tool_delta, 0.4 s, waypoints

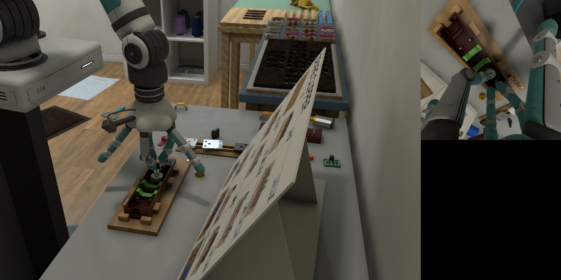R -123 489 769, 0 100 0, 22 0 98, 20, tips 0 -18 146, 108 -35 133, 11 15 146, -11 15 146, -112 -36 129. Base. Camera 1364, 0 50 87, 100 0 0

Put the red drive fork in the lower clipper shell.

R500500498500500500499t500500500i502499498m500500500r500500500l498500500
